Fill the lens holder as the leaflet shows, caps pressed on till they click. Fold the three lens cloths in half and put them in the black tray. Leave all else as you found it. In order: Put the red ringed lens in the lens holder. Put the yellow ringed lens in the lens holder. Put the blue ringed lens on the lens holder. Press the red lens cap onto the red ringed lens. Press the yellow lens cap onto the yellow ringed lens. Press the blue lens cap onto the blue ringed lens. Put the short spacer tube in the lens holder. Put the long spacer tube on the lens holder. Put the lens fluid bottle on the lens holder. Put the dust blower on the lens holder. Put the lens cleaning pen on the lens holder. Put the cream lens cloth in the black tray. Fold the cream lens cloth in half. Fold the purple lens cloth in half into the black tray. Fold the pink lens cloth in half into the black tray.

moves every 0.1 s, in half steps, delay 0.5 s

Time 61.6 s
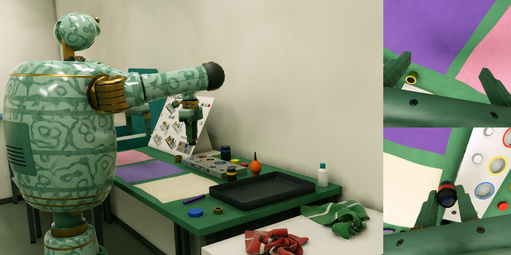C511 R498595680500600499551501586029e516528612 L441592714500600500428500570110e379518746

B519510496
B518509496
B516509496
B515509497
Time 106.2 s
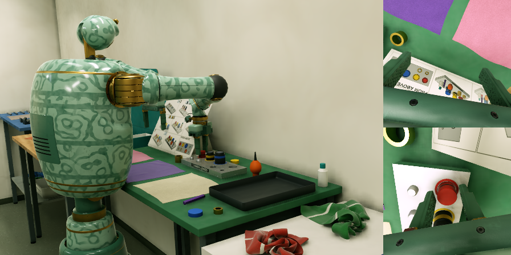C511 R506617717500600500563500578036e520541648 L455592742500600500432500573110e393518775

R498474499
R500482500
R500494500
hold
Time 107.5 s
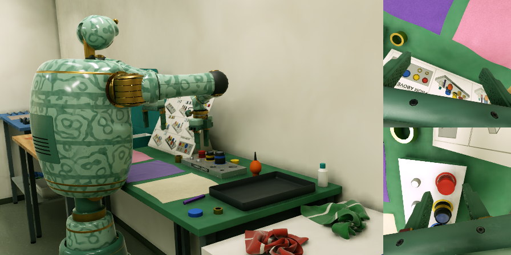C511 R507609716500600500562499579051e521535646 L455592742500600500432500573110e393518775

R533500494500466500500
R534500493500464500500
R534502491500464500500
R535504489500466500500
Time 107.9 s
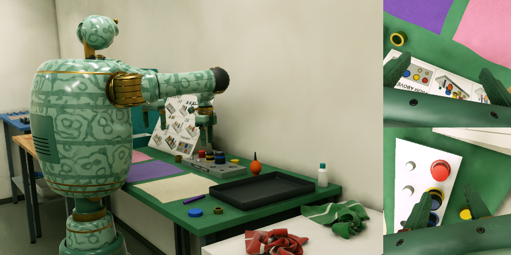C511 R514607714500600500545500589051e522534644 L455592742500600500432500573110e393518775

R538508488500466500500
R538514488501464498503
R539524486501464498500
R539530484498466499500
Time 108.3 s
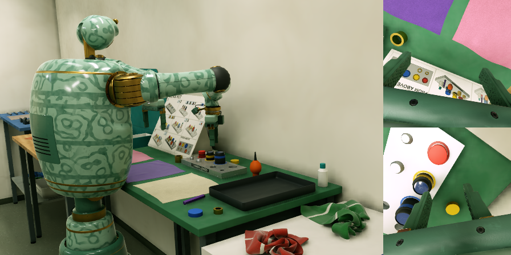C511 R521607713499600500519500598051e523533642 L455592742500600500432500573110e393518775

R539532484500468500500
R536530487500468500500
R529526488500476500500
R518516493501484498500
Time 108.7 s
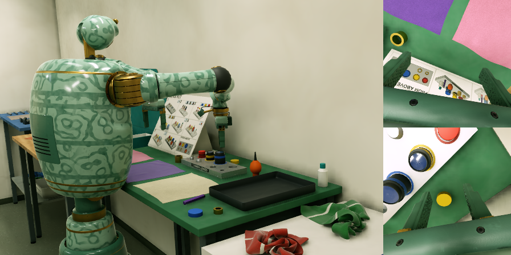C511 R530610711499600501493499600054e523534641 L455592742500600500432500573110e393518775

R509508495
R503502497
R501500498500500500500
hold
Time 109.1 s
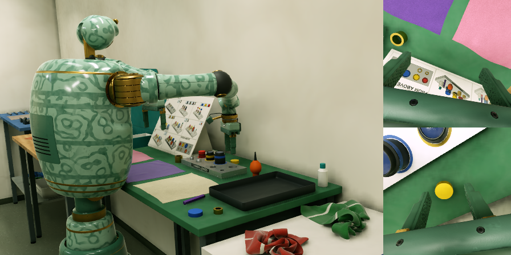C511 R538617707499600500469500595054e523538640 L455592742500600500432500573110e393518775

hold
R499498502500500500497
R499502502
R498508499
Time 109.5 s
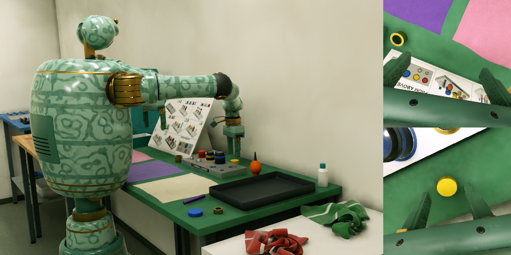C511 R540618706500600500464500593054e523539640 L455592742500600500432500573110e393518775

R498510499
R500510500
R500510500
R500510500
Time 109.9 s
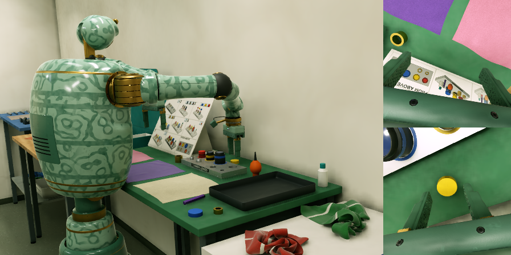C511 R540619707499600500464500593051e523539640 L455592742500600500432500573110e393518775

R500510500
R498510499
R500510500501500498500
R500510500
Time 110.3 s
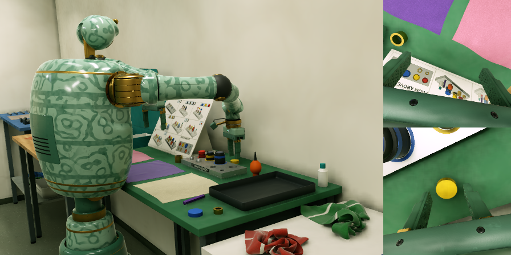C511 R540621707499600500464500593051e523540641 L455592742500600500432500573110e393518775

R500512500
R500510500
R498506499
R498500499
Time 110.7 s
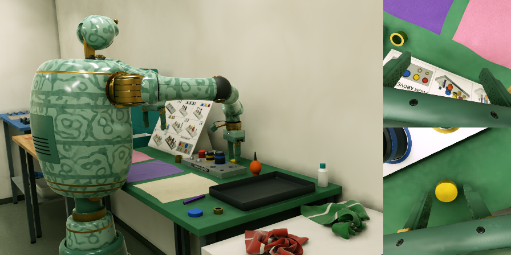C511 R540624707500600500464500593051e523542641 L455592742500600500432500573110e393518775

hold
hold
R500498500500500500492
hold
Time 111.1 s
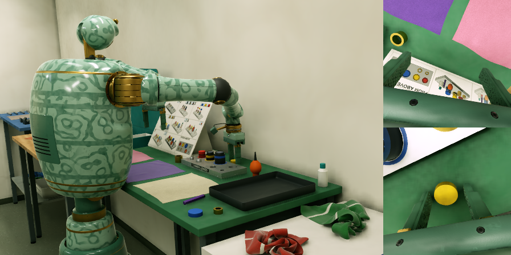C511 R540626707500600500464500593051e522543642 L455592742500600500432500573110e393518775

hold
R498500499500500500495
hold
R498500499500500500496
hold
